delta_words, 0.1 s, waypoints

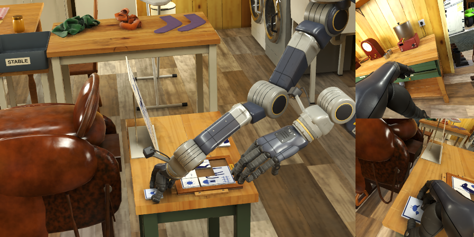R -116 929 1485, -42 90 -6, -14 0 99, 29, tips 16 17 107, 16 78 107, 7 44 71, -10 40 63, -21 39 57. L 152 696 1198, -38 92 13, 83 28 48, 96, tips 15 12 123, 21 -106 124, 4 -106 125, -13 -107 122, -28 -104 102. Base. Camera 931, -2 42 91, 100 4 0

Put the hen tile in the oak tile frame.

R right 6 up 36 away 5 ccw 6 tipright 1 close 15t500506498i500493499m500500496r500501497l500501497 L left 1 away 1 tipaway 0 B500500500
